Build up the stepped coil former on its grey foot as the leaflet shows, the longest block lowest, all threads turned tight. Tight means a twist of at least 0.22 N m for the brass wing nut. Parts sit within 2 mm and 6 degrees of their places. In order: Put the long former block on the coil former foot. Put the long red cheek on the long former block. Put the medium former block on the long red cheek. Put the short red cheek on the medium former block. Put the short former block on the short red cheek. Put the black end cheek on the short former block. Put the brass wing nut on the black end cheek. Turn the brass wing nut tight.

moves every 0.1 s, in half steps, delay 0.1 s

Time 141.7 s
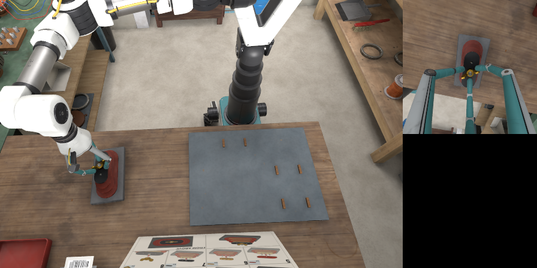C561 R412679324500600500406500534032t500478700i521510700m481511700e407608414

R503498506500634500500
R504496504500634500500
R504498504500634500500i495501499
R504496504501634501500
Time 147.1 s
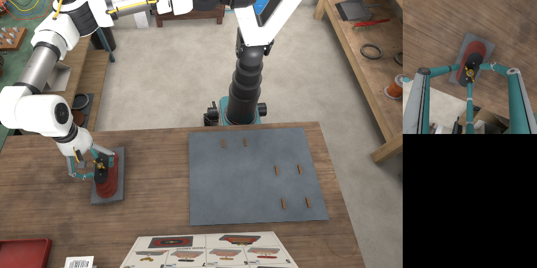C561 R412679324500600500400500490057t500465700i530517700m470517700e407609414

R501496501499368499500
R503496503500376500500e500496494
R503496503500412500500
hold
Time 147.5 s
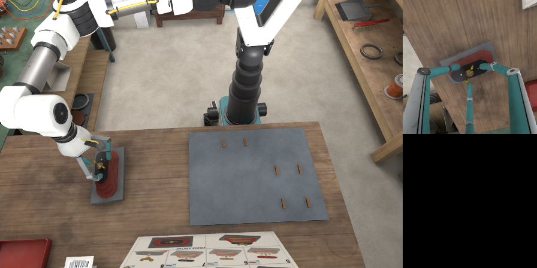C561 R412680324501600500436500423057t500465700i530517700m470517700e407609414

hold
R503498503
hold
hold
Rt500506500i495497500m505497500
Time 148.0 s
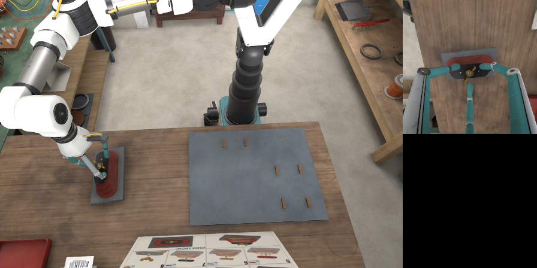C561 R412679324501600500452500412057t500465700i530517700m470517700e407608413

R501496501500504500500t500512500i490494500m510494500
Rt500512500i489494500m511494500
R503496503500506500500t500511497i487492496m513493496
R503496503500508500500t500502500i498499500m502499500
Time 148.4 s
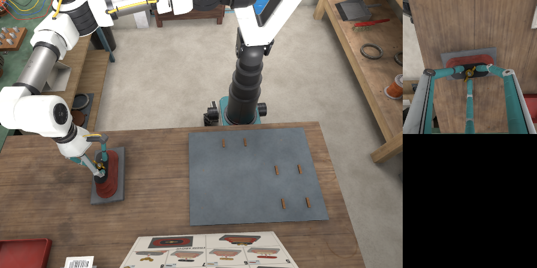C561 R412679324501600500451501413032t500478700i520511700m480511700e408608413

R503498503499512501500i501501501m499501501
R503498503499516501500i503502502
R501496501500520500500
R501496501500530500500
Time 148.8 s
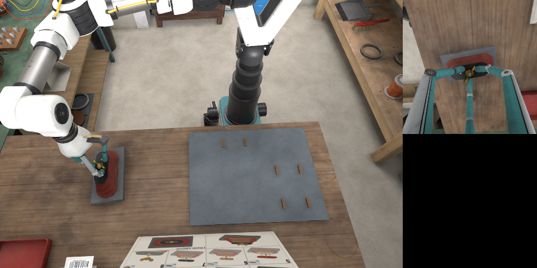C561 R413680324500600500445500417030t500478700i519511700m482511700e407608414

R501496501500544500500
R501498504500566500500
R501496504500588500500
R501498504500606500500
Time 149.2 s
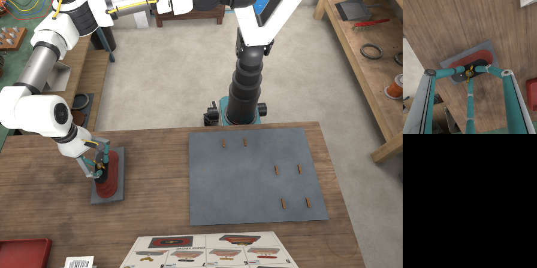C561 R412679324501600500423500437031t500478700i519511700m483513700e407608414

R501498504500618500500m498497500
R503496503500624500500m498496500
R503496503500626500500m497496500
R504496504500626500500m497496500
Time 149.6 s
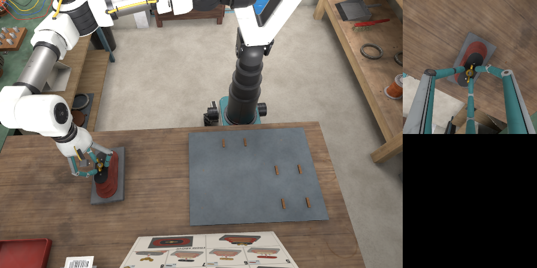C561 R412680324500600500401500511030t500478700i519511700m483512700e407609414

R504498504500628500500m497496500
R504496504500628500500m496496500
R503496503500628500500m496496500
R503496503500626500500
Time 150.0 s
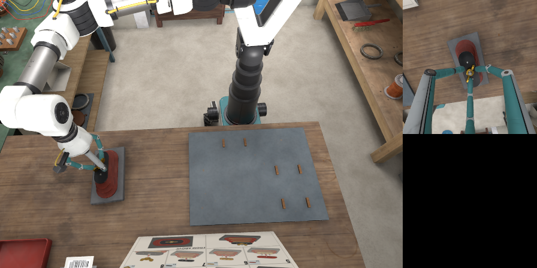C561 R412680324500600500428500570030t500478700i519511700m482511699e407609414

R503498503500626500500e500498494
R504496501500628500500m497497500
R504496501500628500500
R504496501500628500500
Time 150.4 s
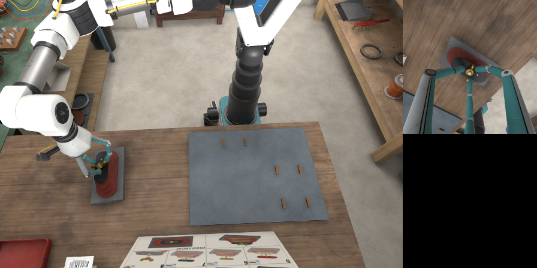C561 R412680324500600500496500600030t500478700i519511700m482510699e407609414

R504498501500628500500
R504498501501628501500m497498501
R504498501501628501500
R503496500500626500500m497499501
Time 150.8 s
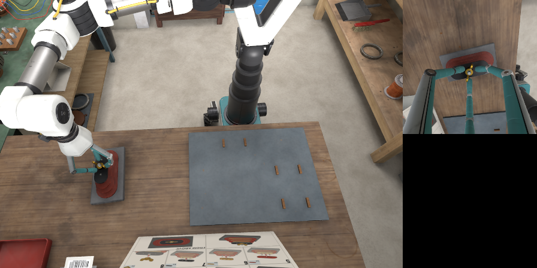C561 R413680324500600500566500575030t500478700i519511700m481510700e407609414

R501496501500620500500
R501498501500586500500
Rm498499500
hold
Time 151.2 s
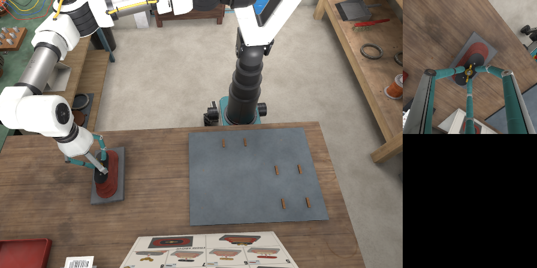C561 R413680324500600501598500522031t500478700i519511700m480510700e408609413

hold
hold
R501496501500498500500t500498500i502501500m497500500
R501496501500494500500t500492500i507504500m491503500
R501496501500486500500t500487499i511506499m485507499
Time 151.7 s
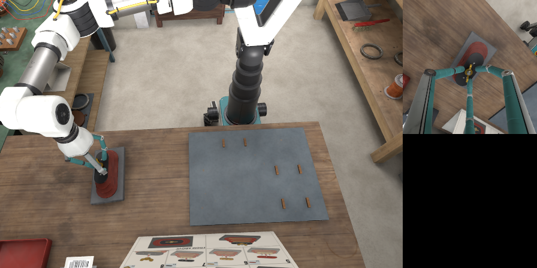C561 R413680324500600501598500519034t500477700i520512700m480511700e408609413

R503496503499472501500t500490500i509505500m486507499
R503498503499450501500t500495500m496504500e499494499
R501496504500426500500m502501500
R500496503500402500500m504499501
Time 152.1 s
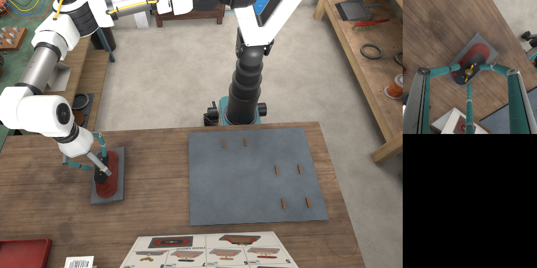C561 R413680324500600500592500539059t500465700i530517700m466518699e408609413

R500498503500386500500
R503498503500376500500
R503496503500372500500m501500500
R503496503500370500500
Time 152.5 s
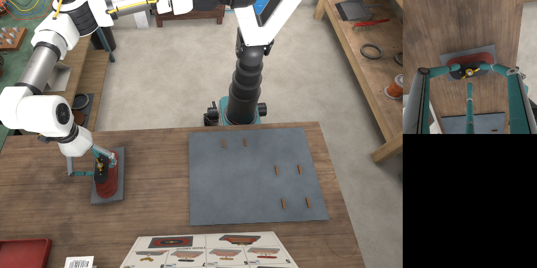C561 R412680324500600500548500588057t500465700i530517700m469517700e407609414

R501496501500370500500
R501498501500370500500
R501498501499370499500
R501498501499370499500
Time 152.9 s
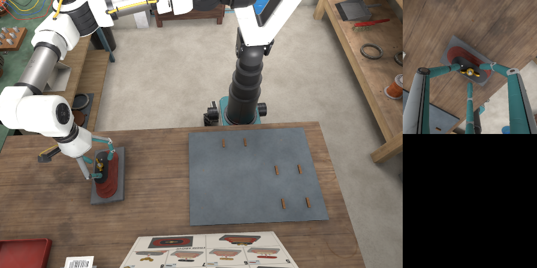C561 R412680324500600500472500596057t500465700i530517700m470518700e407609413

R500496503499370499500
R501496501499372501500
R501496501499372501500
R503496500500370500500e500496494
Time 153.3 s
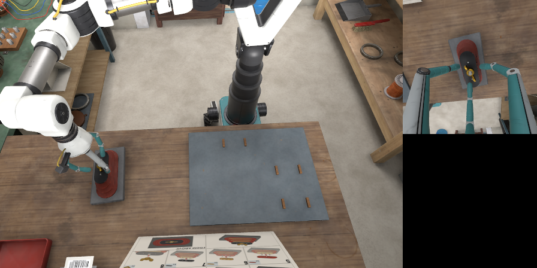C561 R412680324500600499409500541057t500465700i530517700m470518700e407609414

R501496501500370500500
R503496503500370500500
R503498503500378500500
R503498503500414500500
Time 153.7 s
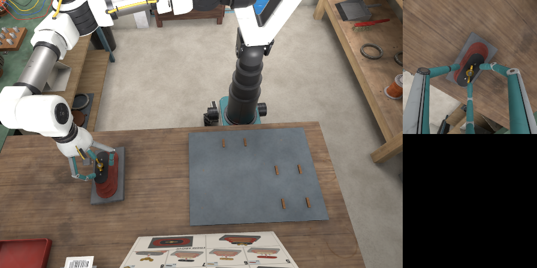C561 R412680324500600500403500475057t500465700i530517700m470518700e407608414

R504496501500454500500
R504496501
R503496503
hold
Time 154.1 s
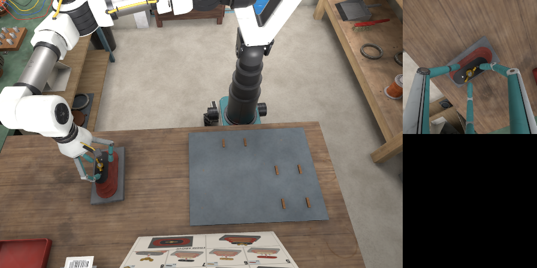C561 R413680324500600500415500448057t500465700i530517700m470518700e407609414

hold
R501496501500504500500t500506500i495497500m505497500
Rt500512500i490494500m510494500
R503496503500506500500t500512500i490494500m510494500
R503498503500506500500t500510497i487492496m514492496
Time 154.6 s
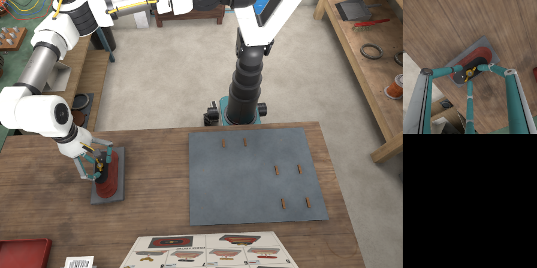C561 R412680324500600500414500449040t500474700i523513700m477513700e407609413

R503498503500508500500t500502500i498499500m502499500
R501498501500510500500i501501501m499501501
R503496503500514500500
R503496503500520500500m499500500
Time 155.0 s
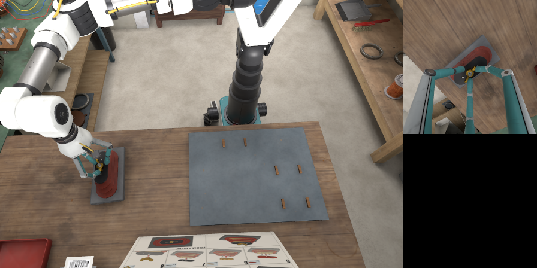C561 R412680324501600500411500454030t500478700i519511700m482511700e407609413

R503496503500532500500
R503496503500540500500
R503496503499538501500
R503496503499532501500
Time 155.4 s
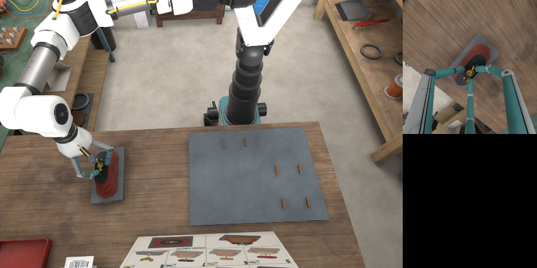C561 R412680324501600500404501471031t500478700i519511700m482512700e407609413

R501496501500532500500m499497500
R499496499500536500500
R497498497500542500500m499496500
R497496497500544500500
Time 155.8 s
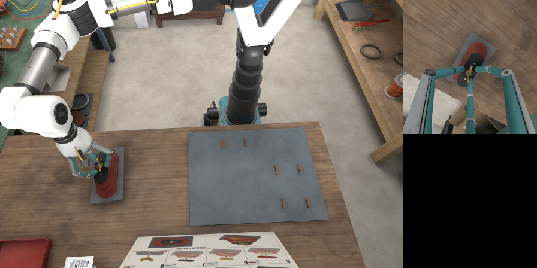C561 R412680323500600500400500491031t500478700i519511700m482513700e408609413

R497496497500544500500m499496500
R497496497500542500500
R497498497500542500500m499495499
R499498499500544500500
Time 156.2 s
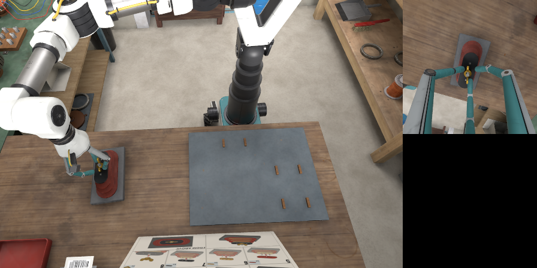C561 R411680323500600500402500517032t500478700i519511700m481512700e408609413

R500496500499546501500
R501496501499546501500m501496499
R501496504499546501500
R500496506500546500500m502495499
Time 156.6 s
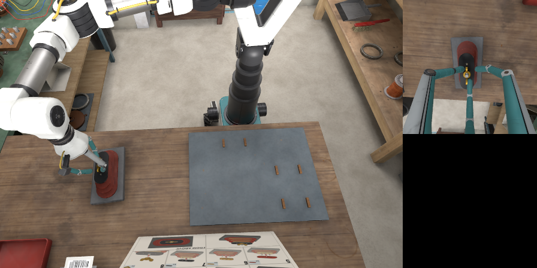C561 R410680322500600500410500543032t500478700i519511700m480511700e408609412

R500496506500548500500
R500496506500548500500
R503496506500548500500m502496500
R503496506500548500500
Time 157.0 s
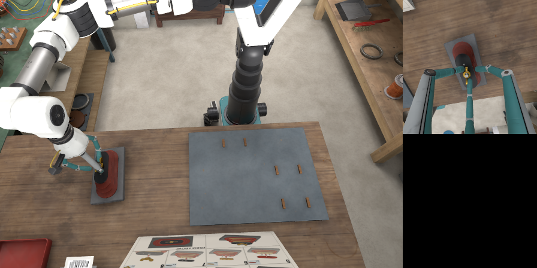C561 R410680323500600500426500567031t500478700i519511700m481511699e408609413

R503496506500548500500
R502496507500548500500m502496499
R502498507500548500500
R502498507500548500500
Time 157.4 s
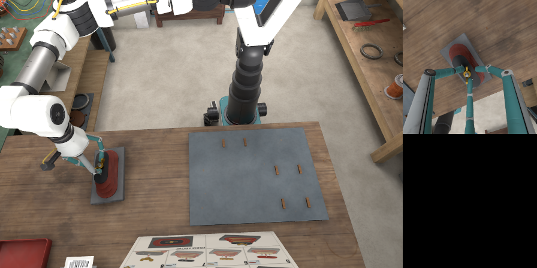C561 R410680324500600500451500587030t500478700i519511700m482511700e407609414

R503496506500548500500
R503496506500546500500
R504496504500546500500
R504496504500548500500m500496499
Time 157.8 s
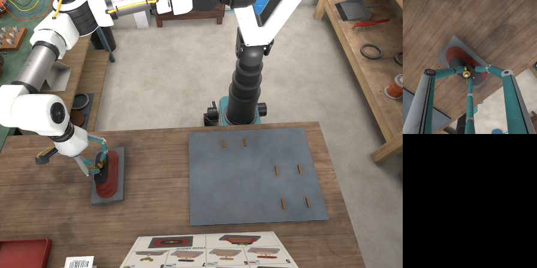C561 R410680325500600500474500596030t500478700i519511700m483511699e407609414

R506496506500548500500
R506496506499548501500m499496499
R506496506499548501500
R506496506500548500500m498496500
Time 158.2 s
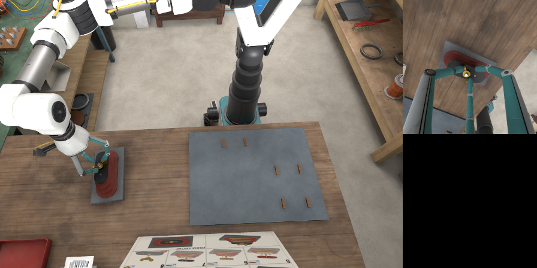C561 R410680325500600500502500600030t500478700i519511700m483511699e407609415

R504496504500548500500t500501500
R504496504500548500500
R507496504500546500500m497496500e499496496
R507496504500546500500t500501499e500494497
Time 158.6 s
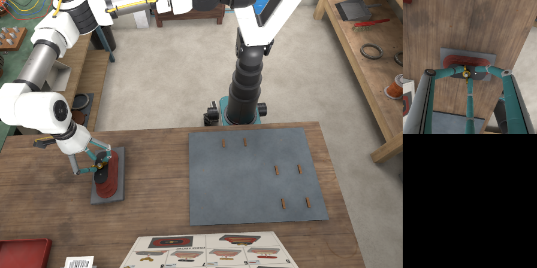C561 R410680326499600500530500595030t500478700i519511700m483511699e407609416

R507496504500548500500m497496500
R507496504500548500500t500502499
R507496504500548500500m496496500
R507496504500548500500
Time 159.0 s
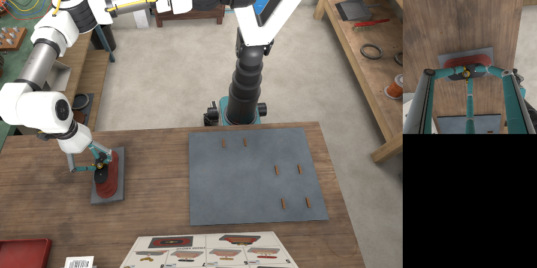C561 R411680326499600500556500583030t500477699i519511700m483511699e407608416

R506496503500548500500
R506496503500548500500t500503500m495496501
R506496503500548500500t500504500
R506496503500548500500m494496501
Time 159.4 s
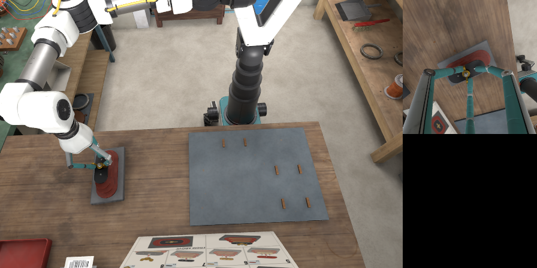C561 R412680327499600500577500564031t500477700i519511700m483511699e407608416

R506496503500548500500m494496500
R506498503500548500500t500505499
R507498501500548500500m493496500
R507496501500548500500t500506498
